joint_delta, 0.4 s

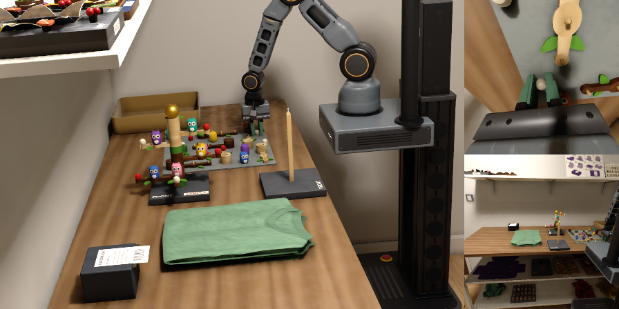R joints 19 34 125 0 21 68, 401 -115 839, 0 0 -100, 100 5 0, 17. Torso joints 524. Base. Camera 525 2159 1594, -1 -94 -34, -100 4 -8

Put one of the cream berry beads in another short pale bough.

R472475491499534554493 B500500500
